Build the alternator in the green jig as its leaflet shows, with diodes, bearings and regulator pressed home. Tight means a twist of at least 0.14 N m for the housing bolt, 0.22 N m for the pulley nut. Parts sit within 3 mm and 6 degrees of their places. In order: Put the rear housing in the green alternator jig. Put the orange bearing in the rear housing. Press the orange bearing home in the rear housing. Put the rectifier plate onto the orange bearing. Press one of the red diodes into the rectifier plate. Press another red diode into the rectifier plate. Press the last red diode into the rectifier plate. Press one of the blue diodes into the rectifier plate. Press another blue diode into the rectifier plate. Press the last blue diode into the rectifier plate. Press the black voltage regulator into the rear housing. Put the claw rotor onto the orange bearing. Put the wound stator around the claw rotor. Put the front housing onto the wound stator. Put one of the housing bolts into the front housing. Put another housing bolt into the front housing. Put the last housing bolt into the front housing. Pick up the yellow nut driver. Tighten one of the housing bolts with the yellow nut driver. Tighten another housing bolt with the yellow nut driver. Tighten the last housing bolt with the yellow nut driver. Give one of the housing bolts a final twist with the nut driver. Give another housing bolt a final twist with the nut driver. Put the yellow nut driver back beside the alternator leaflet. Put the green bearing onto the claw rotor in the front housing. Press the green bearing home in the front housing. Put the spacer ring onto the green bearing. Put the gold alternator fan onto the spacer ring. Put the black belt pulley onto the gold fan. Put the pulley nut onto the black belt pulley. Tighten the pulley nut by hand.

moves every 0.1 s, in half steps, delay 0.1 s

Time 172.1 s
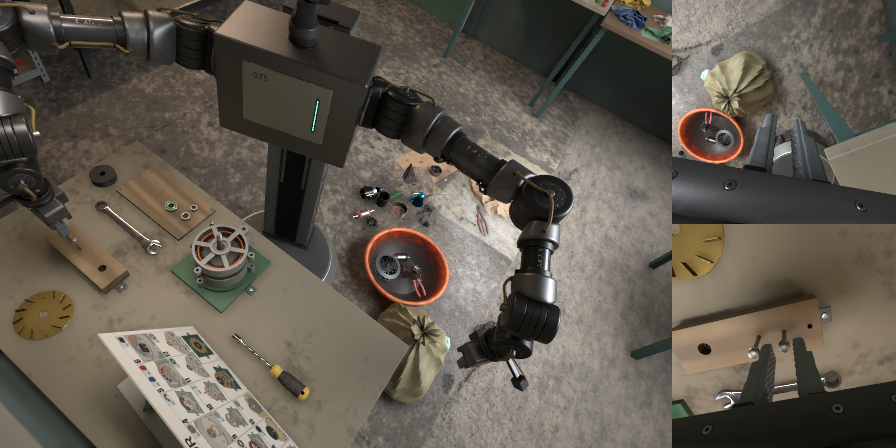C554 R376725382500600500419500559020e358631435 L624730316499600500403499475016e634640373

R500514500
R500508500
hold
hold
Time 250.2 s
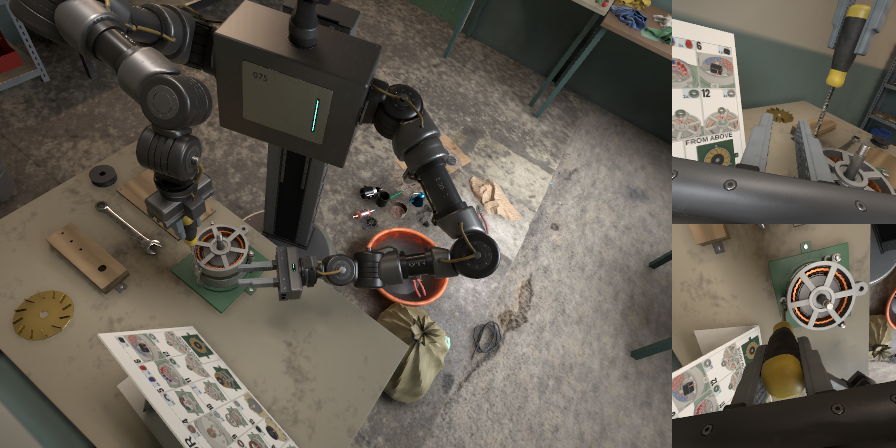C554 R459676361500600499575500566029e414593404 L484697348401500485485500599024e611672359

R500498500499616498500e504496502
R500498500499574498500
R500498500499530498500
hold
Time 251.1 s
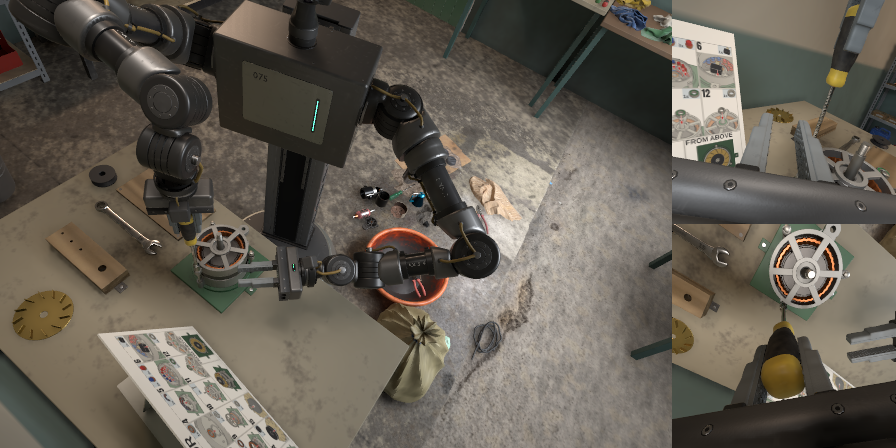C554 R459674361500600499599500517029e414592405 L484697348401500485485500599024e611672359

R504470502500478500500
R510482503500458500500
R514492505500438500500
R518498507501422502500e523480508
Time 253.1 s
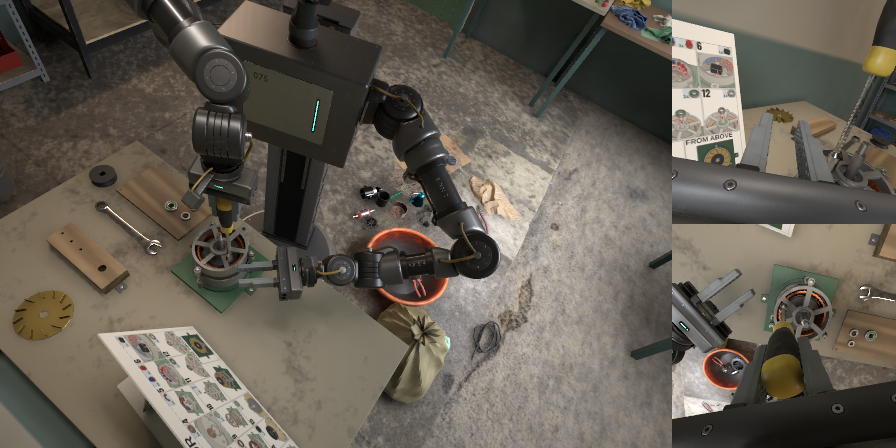C554 R478667367499600500400499502029e439574417 L484697348401500485485500599024e611672359

R522496509500404500500
R520496507500404500500
R520496507501404502500e518498504
R521496505501404502500e512500499
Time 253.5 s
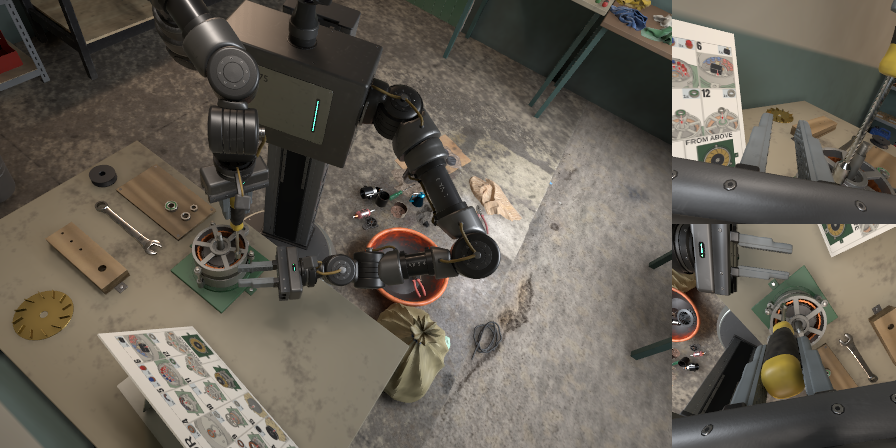C554 R482667369499600499423499437029e444572419 L484697348401500485485500599024e611672359

R521498505500404500500e512500499
R522498506502404499500e513498501
R520496507501408502500e513500501
R518496507501420502500
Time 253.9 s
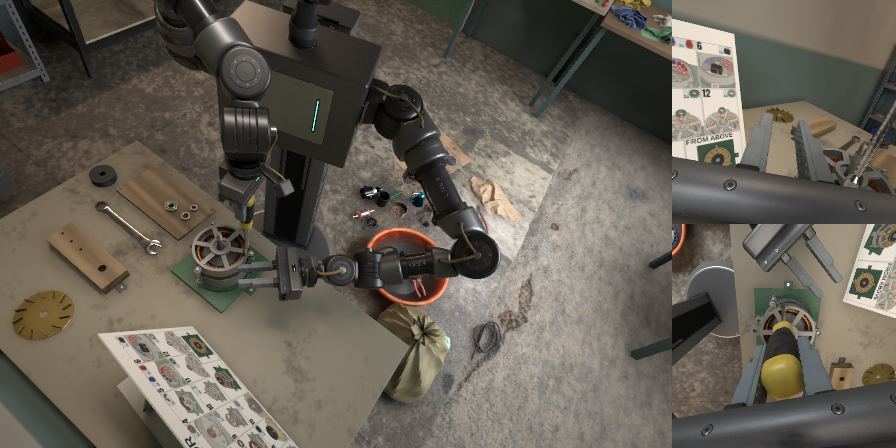C554 R487666370499600500480500402029e446572419 L484697348401500485485500599024e611672359

R515500507500436500500e508502501
R510504503502458499500e501506494
R504508502502478499500e496508488
R500510500500492500500e497506490
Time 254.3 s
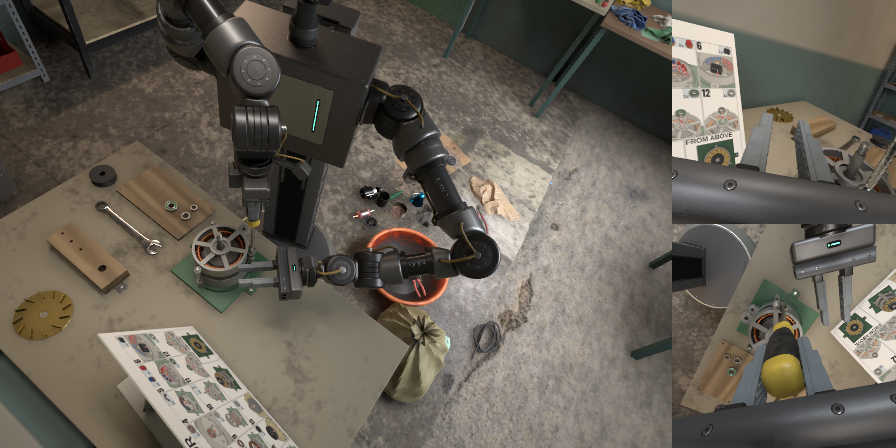C554 R489667371499600500520500402029e447573418 L484697348401500485485500599024e611672359

R500508500
hold
R500500503500500500500
hold
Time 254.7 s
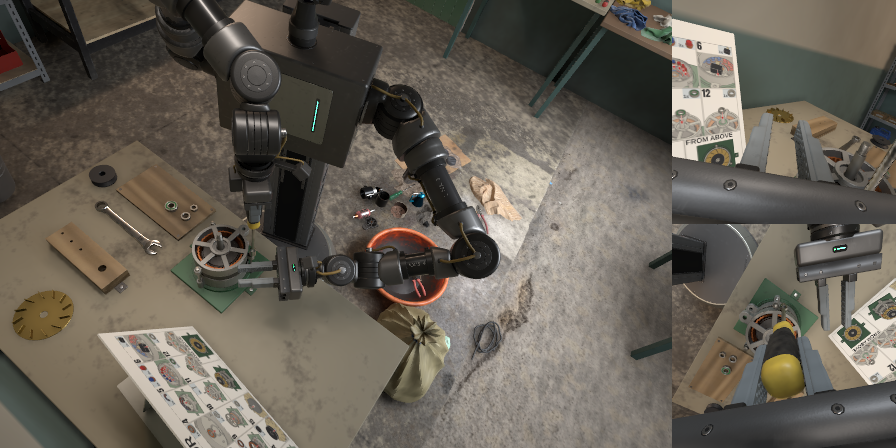C554 R489668371499600500522500403029e447573418 L484697348401500485485500599024e611672359

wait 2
R500498500
hold
R500502503
R498504507
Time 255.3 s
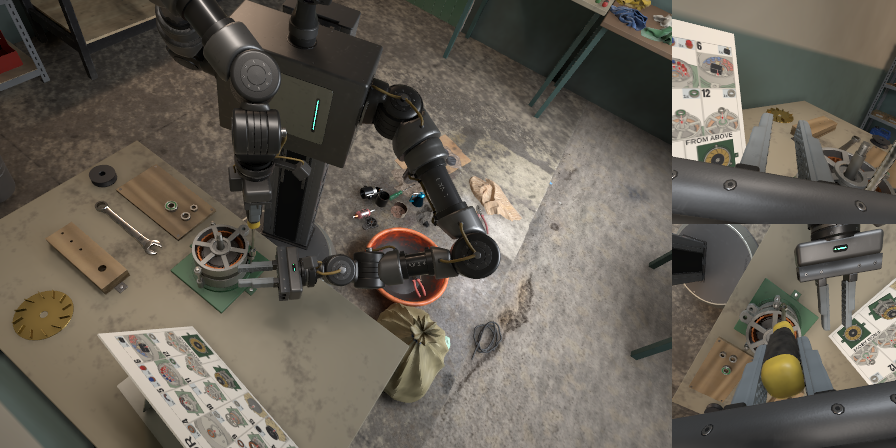C554 R489668371499600500522500403029e447573418 L484697348401500485485500599024e611672359

R497508512
R496512515
R496512515
R495510514
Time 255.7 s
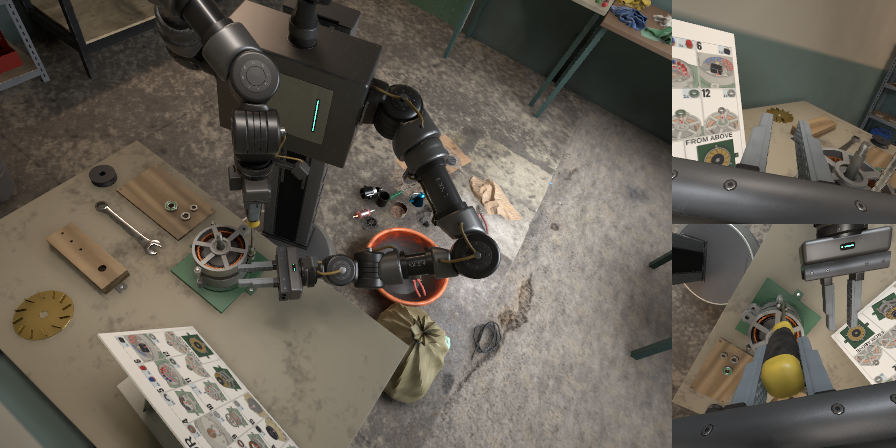C554 R489670373499600500522500403029e445573417 L484697348401500485485500599024e611672359

R499508508
R500506503
R500504500
R498504501
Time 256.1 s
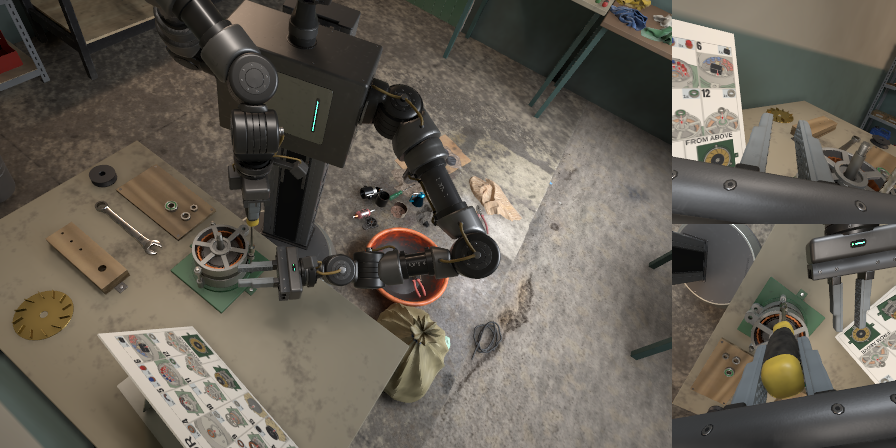C554 R488672374499600500522500403029e445574417 L484697348401500485485500599024e611672359

hold
hold
hold
R500500500
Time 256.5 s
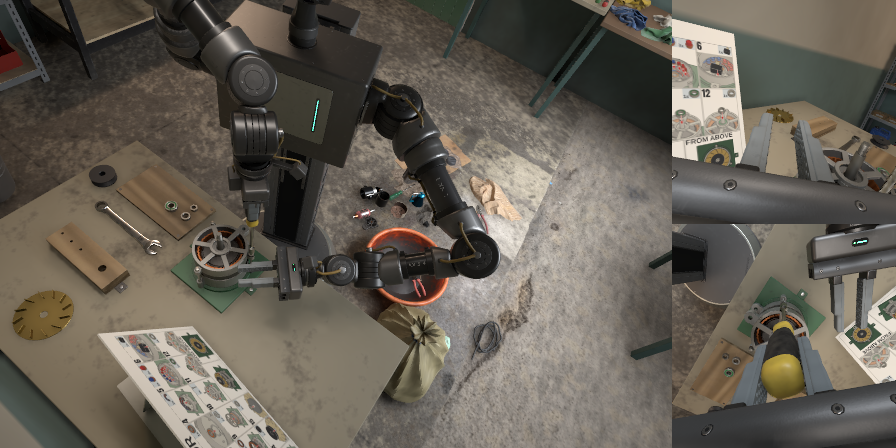C554 R488673375499600500522500403029e445574417 L484697348401500485485500599024e611672359

hold
R500504500
R500506500
R500508500
R500506500
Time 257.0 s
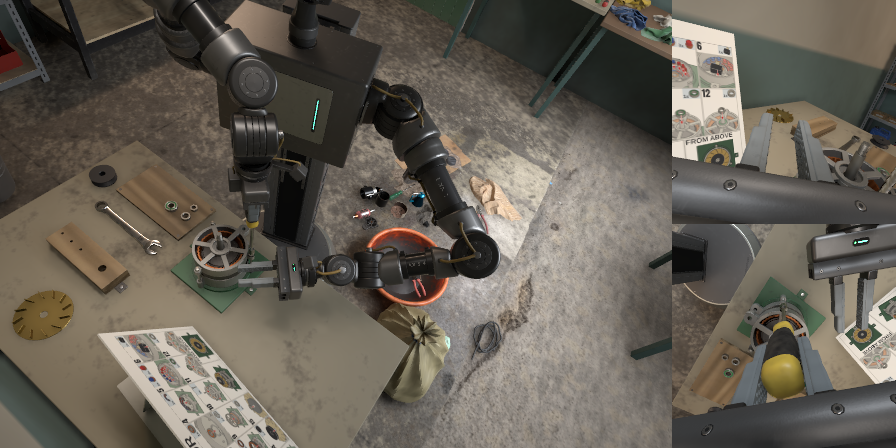C554 R488674375499600500522500403029e445574416 L484697348401500485485500599024e611672359

R500504500
hold
hold
R501500502500550500500
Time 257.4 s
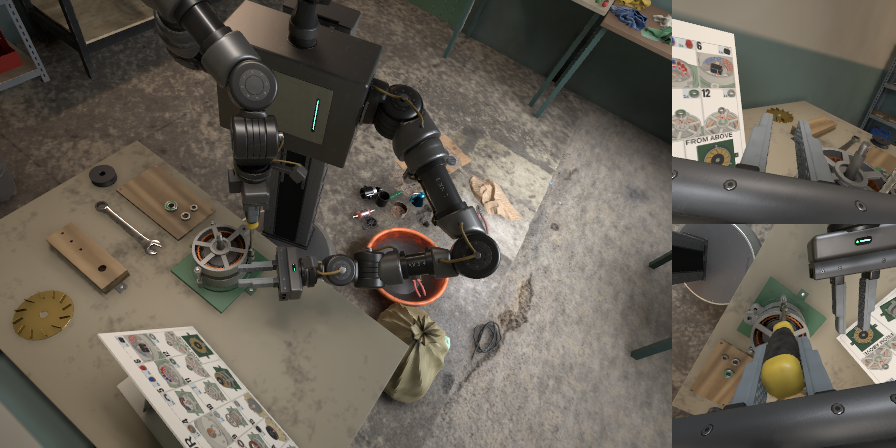C554 R488674375499600500519500402029e445575416 L484697348401500485485500599024e611672359

R500500503500598500500
R498500501499620498500
R498500501499620498500e480516483
R500500500500622500500
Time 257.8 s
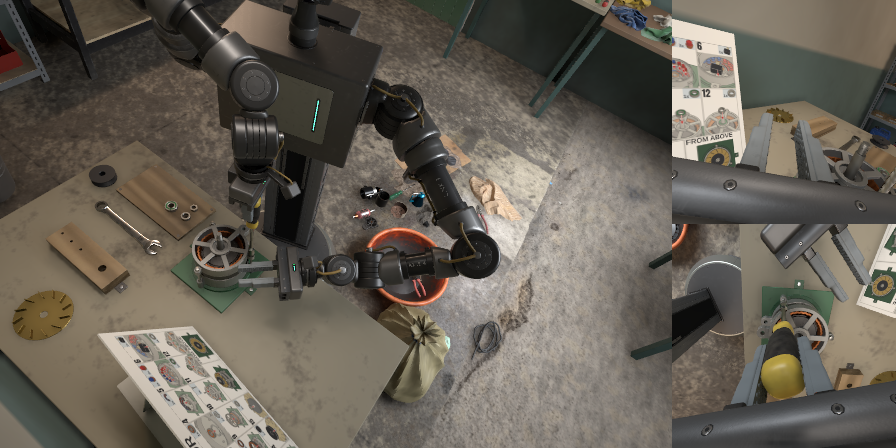C554 R488675375499600500448500414029e441578412 L484697348401500485485500599024e611672359

R500500500500622500500
R500500500500624500500e484518482
R500500500500624500500
R501500502500622500500
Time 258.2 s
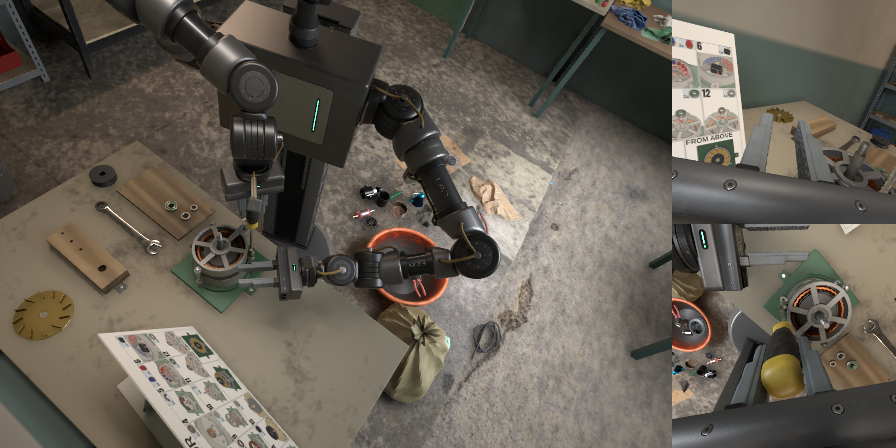C554 R488675375499600501401500486029e438582408 L484696348401500485485500599024e611672359

R501500502500622500500
R500500500500620500500e487518485
R500500500500620500500
R500500500500624500500
